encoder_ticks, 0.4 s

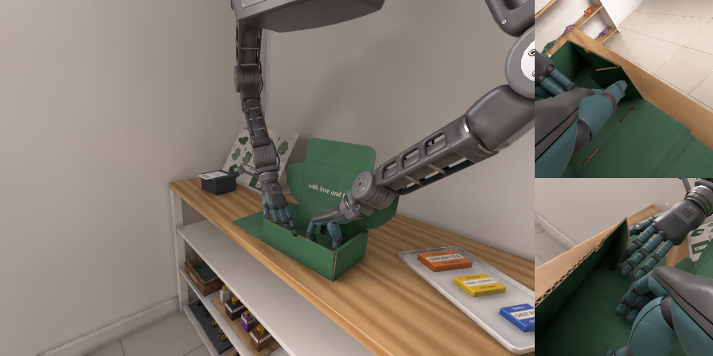R joints -8 39 -76 89 34 -16 -43, 36 -83 797, -1 0 -100, -4 100 0, 42, tips 15 17 124, 24 75 125, 6 73 125, -10 41 61. L joints 27 35 -125 92 -9 -19 22, 20 115 796, 3 10 -99, 26 96 11, 28, tips 55 -104 74, 26 -141 100, 5 -152 104, -18 -145 98. Torso joints 721. Base. Camera -508 -445 1185, 65 71 -29, 74 -67 3
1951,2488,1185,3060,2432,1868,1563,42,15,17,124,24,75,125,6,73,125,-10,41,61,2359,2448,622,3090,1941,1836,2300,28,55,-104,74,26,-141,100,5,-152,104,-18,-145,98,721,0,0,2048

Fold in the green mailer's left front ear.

1961,2484,1171,3041,2445,1884,1555,27,15,21,124,23,74,125,6,74,125,-10,41,62,2359,2450,622,3092,1941,1836,2300,30,56,-104,75,27,-145,92,5,-152,104,-18,-145,97,720,0,0,2048
